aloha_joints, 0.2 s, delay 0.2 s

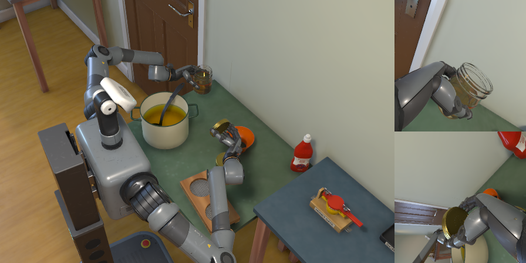R joints 26 58 -46 130 60 -12 113, 494 34 291, -15 98 15, 88 20 -42, 82, tips 18 -1 124, 28 96 125, 6 98 125, -17 92 121. L joints 48 88 -80 74 -134 -24 -51, 639 450 155, 57 -74 -36, -78 -62 3, 87, tips 14 3 123, 29 -102 125, 6 -99 125, -17 -98 121. Torso joints 608. Base. Camera -177 -966 1644, 32 57 -75, 88 -48 1
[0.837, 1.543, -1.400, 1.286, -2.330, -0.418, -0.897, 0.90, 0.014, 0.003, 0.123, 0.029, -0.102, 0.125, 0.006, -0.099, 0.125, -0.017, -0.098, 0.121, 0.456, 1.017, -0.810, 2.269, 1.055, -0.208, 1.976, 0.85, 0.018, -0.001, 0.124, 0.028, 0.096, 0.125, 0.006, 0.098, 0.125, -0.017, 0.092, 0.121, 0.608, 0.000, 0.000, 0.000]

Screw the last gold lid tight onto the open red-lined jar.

[1.118, 1.630, -1.512, 1.493, -2.571, -0.295, -0.637, 0.75, 0.022, -0.047, 0.117, 0.027, -0.078, 0.128, 0.006, -0.087, 0.125, -0.016, -0.091, 0.122, 0.883, 1.184, -0.899, 2.222, 1.683, -0.411, 1.574, 0.70, 0.020, 0.040, 0.121, 0.026, 0.069, 0.125, 0.005, 0.080, 0.125, -0.017, 0.093, 0.121, 0.608, 0.000, 0.000, 0.000]
